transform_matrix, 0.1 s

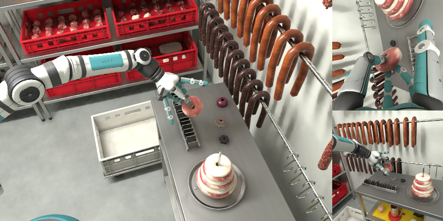R 881 -212 223, 37 -62 -69, 29 78 -55, 22, tips 0 -18 146, 100 -33 140, 10 16 146, -10 16 145, -100 -32 140. Base. Camera 350 -848 1163, 36 53 -77, 78 -62 -6
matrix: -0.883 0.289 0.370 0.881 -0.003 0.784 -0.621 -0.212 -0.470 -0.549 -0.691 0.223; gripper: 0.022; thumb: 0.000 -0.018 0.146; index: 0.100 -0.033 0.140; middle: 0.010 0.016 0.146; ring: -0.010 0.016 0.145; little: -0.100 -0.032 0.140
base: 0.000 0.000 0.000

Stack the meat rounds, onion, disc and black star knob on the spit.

matrix: -0.917 0.223 0.330 0.863 -0.114 0.646 -0.754 -0.266 -0.381 -0.730 -0.568 0.253; gripper: 0.007; thumb: 0.000 0.007 0.130; middle: 0.001 -0.004 0.133; ring: 0.000 -0.001 0.134; little: -0.100 -0.033 0.140
